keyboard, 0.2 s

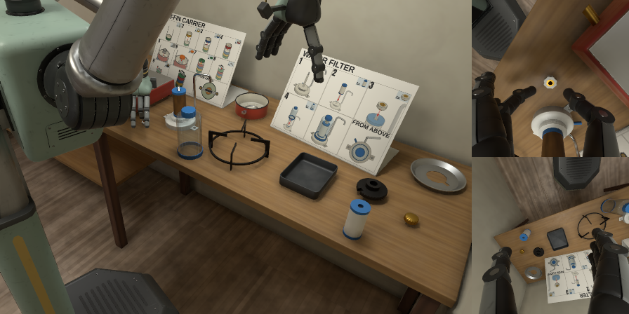R 128 319 760, 0 100 0, -64 0 77, 126, tips 0 -75 145, 23 74 147, 0 74 147, -23 74 147. L -302 718 1206, 0 100 0, -3 0 100, 44, tips 0 30 144, 23 -90 139, 0 -31 146, -23 -90 139. Base. Camera 1550, 2 60 80, 100 -4 0

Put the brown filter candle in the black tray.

L> d4 r47 s1 e7 z17 thumb 0 5 1 index 0 -8 -7 middle 0 -4 1 ring 0 -7 -6
